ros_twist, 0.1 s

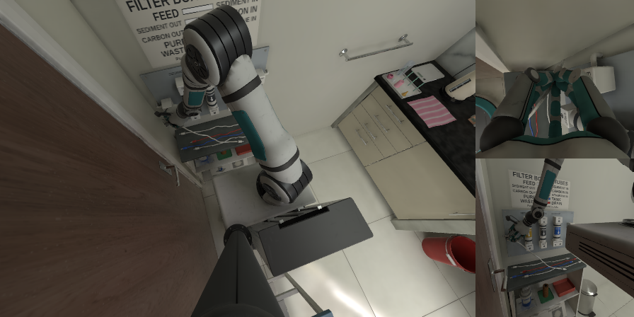R 579 357 295, 39 59 -71, 67 -71 -22, 7, tips 0 -11 145, 11 -4 145, 6 8 145, -6 12 146, -12 -6 146. Base. Camera -4 171 1013, 34 -12 -93, -31 -95 0

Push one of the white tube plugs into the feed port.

twist: {linear: {x: 0.013, y: 0.002, z: 0.036}, angular: {x: 0.01, y: 0.02, z: -0.64}}
gripper: {position: 0.000}
thumb: {thumb_x: 0.000, thumb_y: 0.000, thumb_z: 0.000}
index: {index_x: 0.000, index_y: 0.000, index_z: 0.000}
middle: {middle_x: 0.000, middle_y: 0.000, middle_z: 0.000}
ring: {ring_x: 0.000, ring_y: 0.000, ring_z: 0.000}
little: {little_x: 0.000, little_y: 0.000, little_z: 0.000}
cmd_vel: {linear: {x: 0.000, y: 0.000}, angular: {z: 0.00}}
